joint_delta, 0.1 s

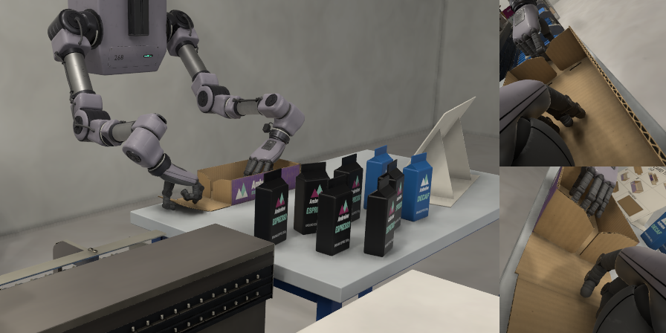R joints 33 11 69 52 -88 -69, 598 -240 804, 5 12 -99, 36 93 13, 33, tips 15 13 111, 24 79 112, 5 44 75, -11 40 67, -27 37 59. L joints 44 -10 55 31 -95 -78, 595 64 816, -4 -2 -100, 0 100 -2, 96, tips 16 8 123, 26 -105 124, 5 -107 125, -16 -106 122, -40 -102 103. Torso joints 426. Base. Camera 1880 -1417 1354, -65 72 -24, 74 67 3

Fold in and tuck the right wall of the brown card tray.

R481521530571516508501t500500500i500500500m500500500r500500500l500500500 L496491480465512506499t500500500i500500500m500506504r500500500l500500500 T499 B500500500
